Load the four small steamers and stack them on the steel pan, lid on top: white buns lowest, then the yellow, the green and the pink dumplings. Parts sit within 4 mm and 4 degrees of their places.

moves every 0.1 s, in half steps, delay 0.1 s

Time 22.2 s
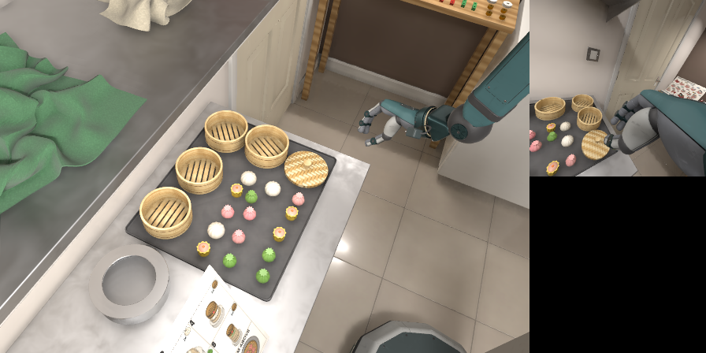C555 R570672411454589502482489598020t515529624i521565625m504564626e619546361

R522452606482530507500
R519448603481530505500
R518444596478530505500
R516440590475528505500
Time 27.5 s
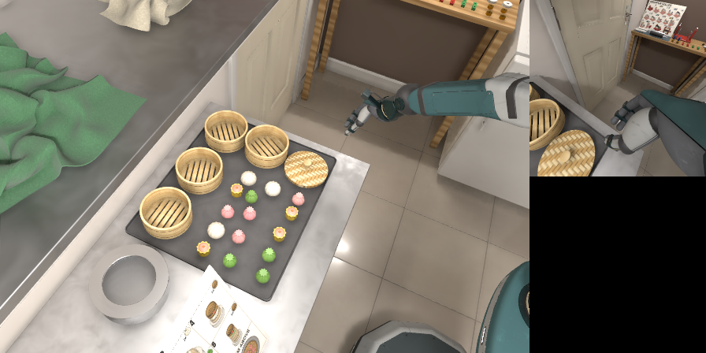C555 R573714447448585489526528593020t515529624i521565625m504564626e631612363

B519500504
B535500508
B547500511
B556501514
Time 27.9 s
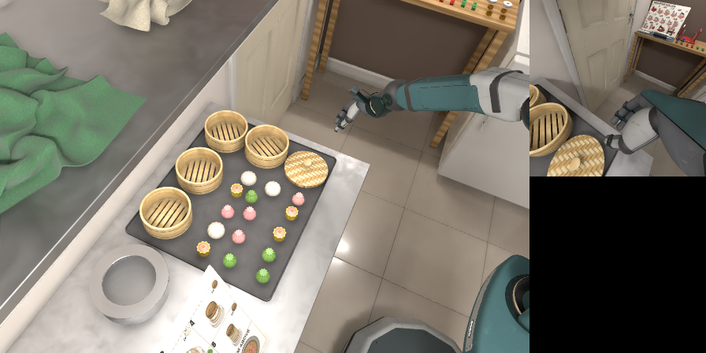C555 R560714452449585488524528593020t515529624i521565625m504564626e619612369

B561501515
B561501514
B557501512
B549501511
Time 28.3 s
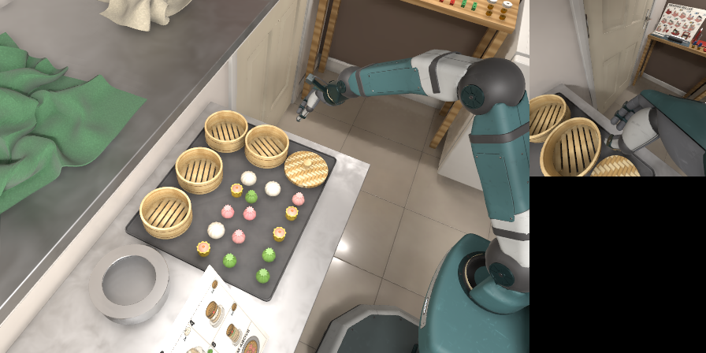C555 R533715461449585485520528594020t515529624i521565625m504564626e595612380

B538500508
B524500504
hold
hold
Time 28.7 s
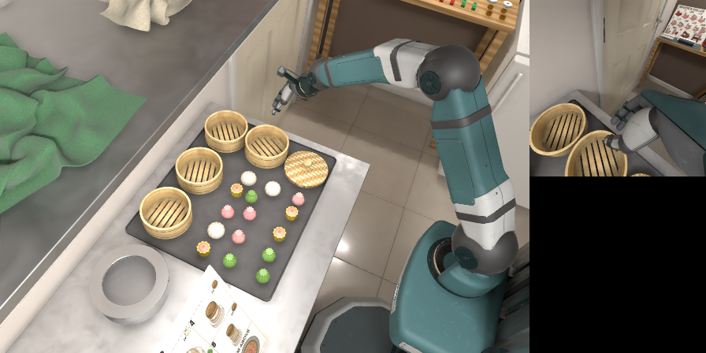C555 R521715465450585485518528594020t515529624i521565625m504564626e585612385

hold
hold
hold
hold
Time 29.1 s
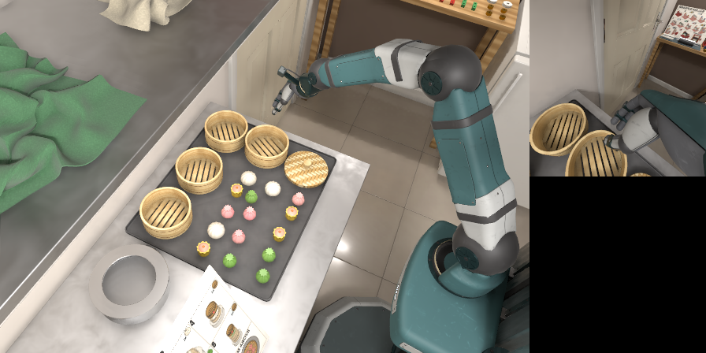C555 R521715465450585485518528594020t515529624i521565625m504564626e585612385

hold
hold
R498514504
R497530507
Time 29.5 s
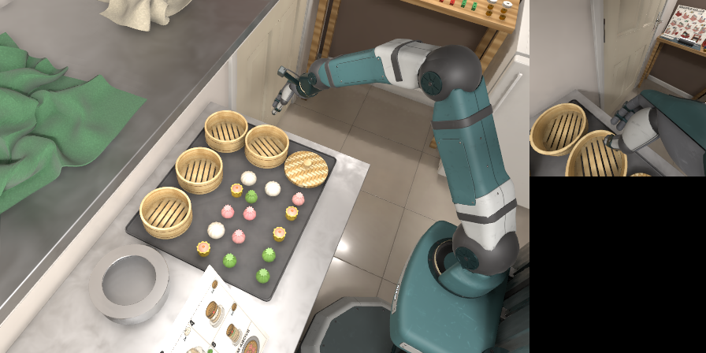C555 R521715465450585485518528594020t515529624i521565625m504564626e585612385

R496550512
R494562516
R494570516
R495572513500502500500
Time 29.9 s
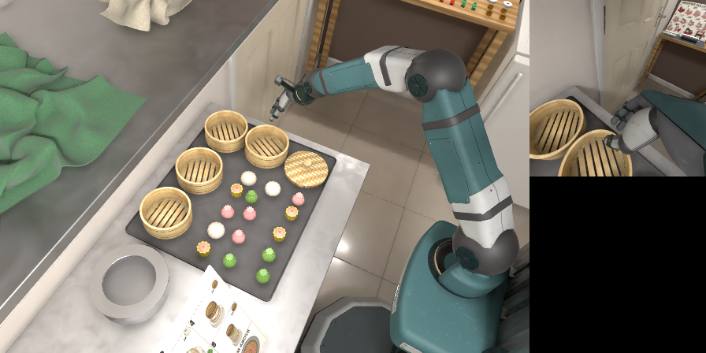C555 R520728468450585484518528594020t515529624i521565625m504564626e581620391

R497566509
R499558503
R501542502
R503530501
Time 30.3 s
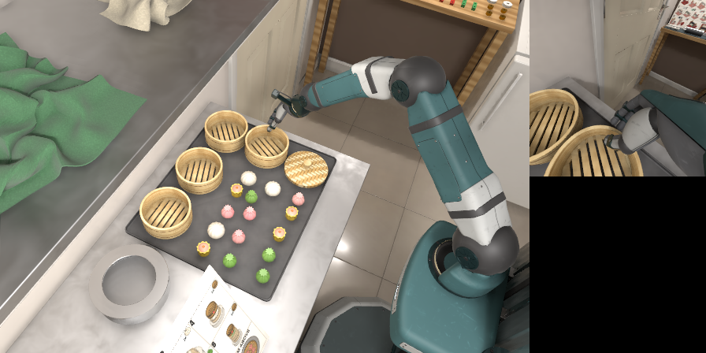C555 R519740469450585485519528594020t515529624i521565625m504564626e578627396

R502518499
hold
R500500500
hold
hold
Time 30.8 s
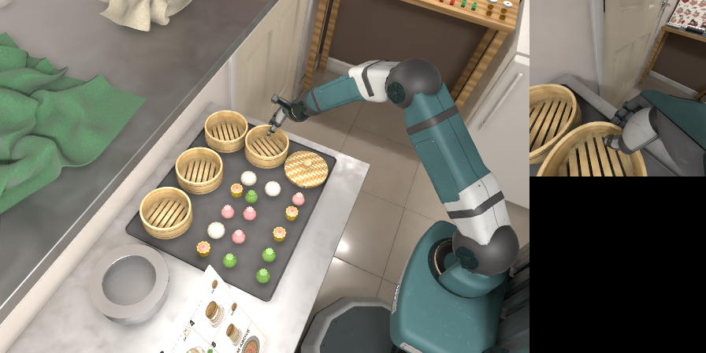C555 R519742469449585485519528594020t515529624i521565625m504564626e578628397

R500500500500500500500
Rt500505500i500495500m500495500
hold
Rt500505500i500495500m500494500
Rt500505500i500495500m500494500
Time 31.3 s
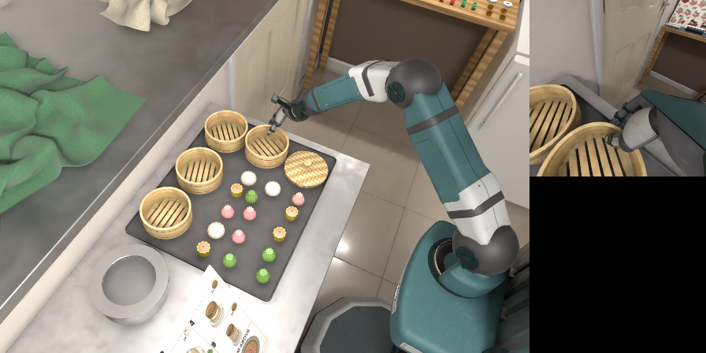C555 R519742469449585485519528594011t515534625i521560625m504560626e578628397

Rt500505500i500495500m500497500
Rt500505500i500495500m500500499
Rt500505500i500495500
Rt500501500i500495500
